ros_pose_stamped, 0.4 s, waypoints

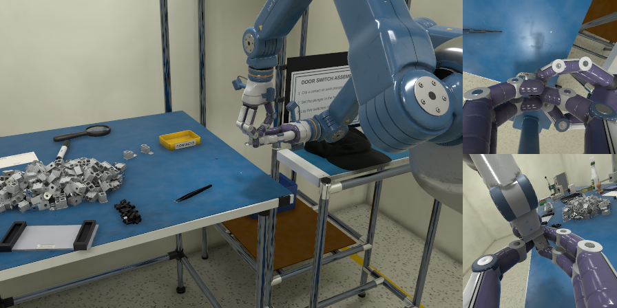R 583 167 128, 0 100 0, 95 0 -31, 5, tips 0 -15 146, 12 10 147, -12 4 144. L 578 172 143, 7 -2 -100, 29 -96 4, 0, tips 0 9 130, 12 -4 126, -12 -4 129. Camera -349 734 564, 81 -43 -40, -46 -89 1
right_pose: {position: {x: 0.5826, y: 0.1674, z: 0.1277}, orientation: {x: -0.573, y: -0.416, z: -0.413, w: 0.573}}
right_gripper: {position: 0.0047}
right_thumb: {thumb_x: 0.0000, thumb_y: -0.0148, thumb_z: 0.1461}
right_index: {index_x: 0.0115, index_y: 0.0104, index_z: 0.1473}
right_middle: {middle_x: -0.0115, middle_y: 0.0037, middle_z: 0.1439}
left_pose: {position: {x: 0.5782, y: 0.1719, z: 0.1429}, orientation: {x: 0.989, y: 0.145, z: 0.032, w: 0.015}}
left_gripper: {position: 0.0000}
left_thumb: {thumb_x: 0.0000, thumb_y: 0.0087, thumb_z: 0.1304}
left_index: {index_x: 0.0115, index_y: -0.0039, index_z: 0.1263}
left_middle: {middle_x: -0.0115, middle_y: -0.0041, middle_z: 0.1288}

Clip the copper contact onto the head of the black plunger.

right_pose: {position: {x: 0.5823, y: 0.1671, z: 0.1281}, orientation: {x: -0.572, y: -0.416, z: -0.414, w: 0.573}}
right_gripper: {position: 0.0000}
right_thumb: {thumb_x: 0.0000, thumb_y: -0.0016, thumb_z: 0.1416}
right_index: {index_x: 0.0115, index_y: 0.0040, index_z: 0.1448}
right_middle: {middle_x: -0.0115, middle_y: 0.0066, middle_z: 0.1451}
left_pose: {position: {x: 0.5784, y: 0.1721, z: 0.1418}, orientation: {x: 0.989, y: 0.144, z: 0.032, w: 0.015}}
left_gripper: {position: 0.0222}
left_thumb: {thumb_x: 0.0000, thumb_y: 0.0231, thumb_z: 0.1300}
left_index: {index_x: 0.0115, index_y: -0.0187, index_z: 0.1306}
left_middle: {middle_x: -0.0115, middle_y: -0.0211, middle_z: 0.1309}
